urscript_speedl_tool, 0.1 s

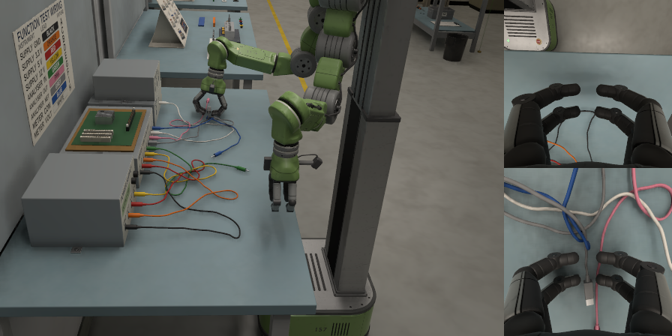R -131 777 1783, -16 98 -15, -99 -16 2, 22, tips 19 -19 130, 18 19 131, -18 19 131, -18 -19 131. L 104 695 1053, 0 100 0, 6 0 -100, 20, tips 18 18 131, 18 -18 130, -18 -19 130, -18 18 131. Base. Camera 781, 2 49 87, 100 -5 0

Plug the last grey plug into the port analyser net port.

speedl(in_tool([0.000, 0.006, 0.001, -0.06, 0.05, -0.01]), a=5) # right
rq_move(211) # right
set_thumb([0.000, 0.000, 0.000]) # right
set_index([0.000, 0.000, 0.000]) # right
set_middle([0.000, 0.000, 0.000]) # right
set_ring([0.000, 0.000, 0.000]) # right
speedl(in_tool([0.000, 0.000, 0.000, 0.00, 0.00, 0.00]), a=5) # left
rq_move(214) # left
set_thumb([0.000, 0.000, 0.000]) # left
set_index([0.000, 0.000, 0.000]) # left
set_middle([0.000, 0.000, 0.000]) # left
set_ring([0.000, 0.000, 0.000]) # left
set_base([0.000, 0.000, 0.00])
